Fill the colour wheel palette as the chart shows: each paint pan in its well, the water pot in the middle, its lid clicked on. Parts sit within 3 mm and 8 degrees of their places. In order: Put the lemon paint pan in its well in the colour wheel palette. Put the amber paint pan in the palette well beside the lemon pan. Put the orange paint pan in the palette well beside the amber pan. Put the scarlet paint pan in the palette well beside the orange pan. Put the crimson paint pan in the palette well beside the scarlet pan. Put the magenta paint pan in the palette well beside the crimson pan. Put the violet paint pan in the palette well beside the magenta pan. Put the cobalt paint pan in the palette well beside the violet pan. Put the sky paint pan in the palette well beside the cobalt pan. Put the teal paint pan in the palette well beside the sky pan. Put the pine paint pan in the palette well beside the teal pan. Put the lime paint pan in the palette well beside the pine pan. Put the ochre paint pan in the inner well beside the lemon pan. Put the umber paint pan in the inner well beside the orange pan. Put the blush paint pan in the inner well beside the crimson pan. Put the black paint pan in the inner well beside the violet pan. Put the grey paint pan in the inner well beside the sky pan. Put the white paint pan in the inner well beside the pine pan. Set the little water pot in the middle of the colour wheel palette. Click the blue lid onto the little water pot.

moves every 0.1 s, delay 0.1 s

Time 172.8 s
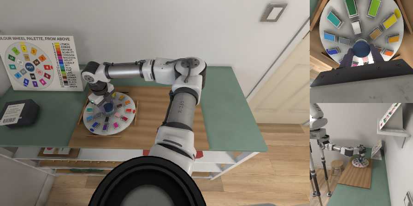C553 R440654357500600500553500585050e526578334 E493553

hold
hold
hold
R500499500
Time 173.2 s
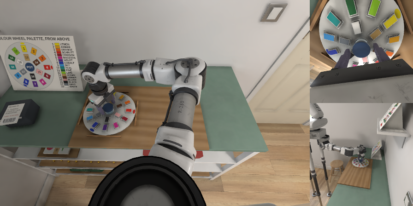C553 R440654357500600500553500585069e526578334 E493553

R500493500
R500486500500500500540e502490500
R502475499500500500540e504483499
R504465497500500500527e507479497
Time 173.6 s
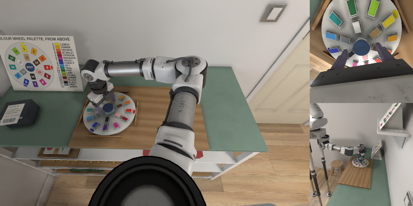C553 R440651357500600500553500585090e526577334 E493553

R508456495e510478495
R512453493e515475492
R514455492
R514462490
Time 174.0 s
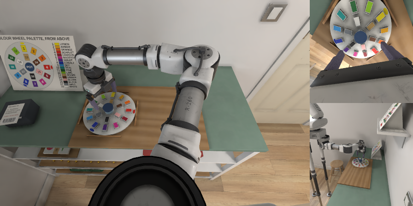C553 R443633355500600500553500585110e530567332 E493553

R512472492
R509481494
R506491497
hold
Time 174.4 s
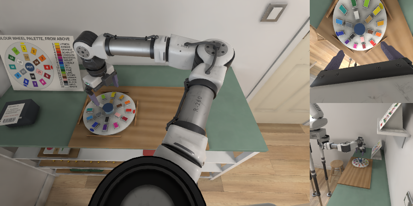C553 R448622352500600500553500585110e536561329 E493553

hold
hold
hold
hold
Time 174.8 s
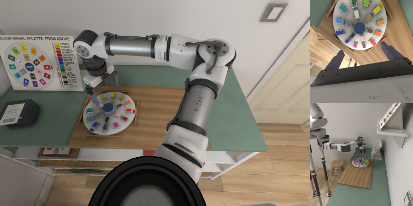C553 R448622352500600500553500585110e536561328 E493553

hold
hold
hold
hold
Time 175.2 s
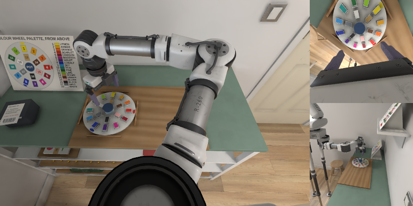C553 R448622352500600500553500585110e536561328 E493553

done
